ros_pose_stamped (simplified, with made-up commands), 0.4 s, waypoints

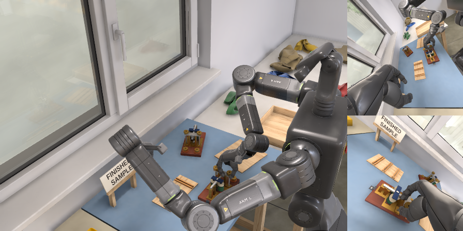R 302 31 100, 0 4 -100, 99 -14 0, 20, tips 15 31 124, 24 62 125, 11 69 127, -10 40 65, -21 39 58. L 449 383 342, 0 -1 -100, -26 97 -1, 17, tips 15 -24 124, 15 -69 126, 7 -43 74, -10 -40 66, -21 -40 59. Base. Camera -116 1156 1167, 43 -72 -54, -87 -49 -4
right_pose: {position: {x: 0.3016, y: 0.0306, z: 0.0995}, orientation: {x: -0.754, y: -0.656, z: -0.013, w: 0.013}}
right_gripper: {position: 0.0196}
right_thumb: {thumb_x: 0.0149, thumb_y: 0.0310, thumb_z: 0.1241}
right_index: {index_x: 0.0240, index_y: 0.0623, index_z: 0.1253}
right_middle: {middle_x: 0.0111, middle_y: 0.0689, middle_z: 0.1271}
right_ring: {ring_x: -0.0095, ring_y: 0.0398, ring_z: 0.0646}
right_little: {little_x: -0.0209, little_y: 0.0392, little_z: 0.0582}
left_pose: {position: {x: 0.4493, y: 0.3834, z: 0.3422}, orientation: {x: -0.130, y: 0.992, z: -0.005, w: 0.000}}
left_gripper: {position: 0.0166}
left_thumb: {thumb_x: 0.0153, thumb_y: -0.0243, thumb_z: 0.1244}
left_index: {index_x: 0.0152, index_y: -0.0687, index_z: 0.1257}
left_middle: {middle_x: 0.0065, middle_y: -0.0431, middle_z: 0.0741}
left_ring: {ring_x: -0.0097, ring_y: -0.0401, ring_z: 0.0658}
left_little: {little_x: -0.0210, little_y: -0.0395, little_z: 0.0590}
base: {forward: 0.0000, left: 0.0000, turn_left: 0.000}

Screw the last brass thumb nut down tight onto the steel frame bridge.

right_pose: {position: {x: 0.2997, y: 0.0135, z: 0.0975}, orientation: {x: -0.888, y: -0.461, z: -0.002, w: -0.001}}
right_gripper: {position: 0.0288}
right_thumb: {thumb_x: 0.0149, thumb_y: 0.0240, thumb_z: 0.1241}
right_index: {index_x: 0.0240, index_y: 0.0703, index_z: 0.1253}
right_middle: {middle_x: 0.0045, middle_y: 0.0669, middle_z: 0.1230}
right_ring: {ring_x: -0.0096, ring_y: 0.0397, ring_z: 0.0658}
right_little: {little_x: -0.0207, little_y: 0.0393, little_z: 0.0592}
left_pose: {position: {x: 0.4488, y: 0.3762, z: 0.3442}, orientation: {x: -0.130, y: 0.992, z: -0.003, w: 0.001}}
left_gripper: {position: 0.0169}
left_thumb: {thumb_x: 0.0154, thumb_y: -0.0241, thumb_z: 0.1244}
left_index: {index_x: 0.0152, index_y: -0.0684, index_z: 0.1256}
left_middle: {middle_x: 0.0065, middle_y: -0.0433, middle_z: 0.0735}
left_ring: {ring_x: -0.0098, ring_y: -0.0403, ring_z: 0.0654}
left_little: {little_x: -0.0207, little_y: -0.0395, little_z: 0.0591}
base: {forward: 0.0000, left: -0.0006, turn_left: -0.003}
